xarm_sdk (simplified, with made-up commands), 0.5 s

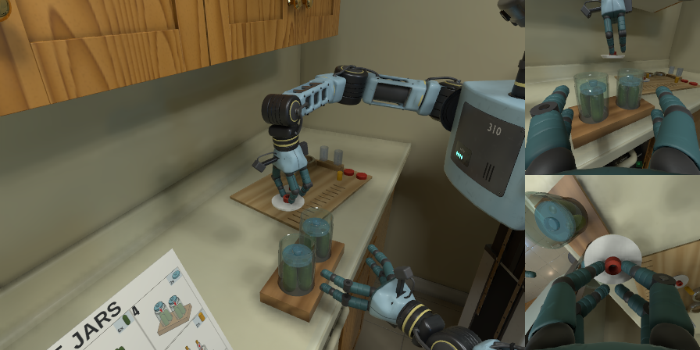R 510 -63 210, -13 -8 -99, 49 -87 0, 19, tips 18 -17 131, 19 19 132, -19 11 130, -19 -12 129. L 406 129 137, 53 -85 0, -85 -53 0, 112, tips 19 66 131, 19 -66 131, -19 -66 131, -19 66 131. Base. Camera 576 637 622, 1 -89 -46, -100 0 -3
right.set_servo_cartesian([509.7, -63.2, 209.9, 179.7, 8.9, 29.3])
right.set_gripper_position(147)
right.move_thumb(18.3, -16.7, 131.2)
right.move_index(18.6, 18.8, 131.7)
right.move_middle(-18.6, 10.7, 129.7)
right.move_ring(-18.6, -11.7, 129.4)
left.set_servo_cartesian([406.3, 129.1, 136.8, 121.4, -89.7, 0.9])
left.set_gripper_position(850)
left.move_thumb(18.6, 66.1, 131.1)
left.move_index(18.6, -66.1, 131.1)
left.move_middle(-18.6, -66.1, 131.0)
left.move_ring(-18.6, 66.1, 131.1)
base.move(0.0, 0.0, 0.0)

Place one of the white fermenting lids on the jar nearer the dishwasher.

right.set_servo_cartesian([497.5, 49.8, 204.0, 179.9, 8.7, 29.2])
right.set_gripper_position(29)
right.move_thumb(18.3, -12.5, 130.0)
right.move_index(18.6, 9.8, 128.7)
right.move_middle(-18.6, 8.8, 128.6)
right.move_ring(-18.6, -10.7, 129.4)
left.set_servo_cartesian([406.1, 129.6, 136.8, 124.1, -89.7, -1.8])
left.move_ring(-18.6, 66.1, 131.0)
base.move(-0.1, 0.1, 0.0)
